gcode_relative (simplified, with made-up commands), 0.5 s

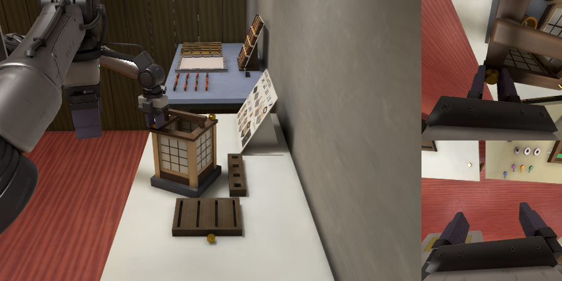R 319 -226 590, 0 0 -100, 9 -100 0, 94. L 419 460 266, -1 -2 -100, 84 -54 0, 25. Base. Camera 435 -863 854, 12 88 -45, 99 -15 -2

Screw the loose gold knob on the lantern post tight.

T2 G91 G1 X0.1 Y-0.5 Z5.6 A0.0 B0.0 C14.9 S14.3
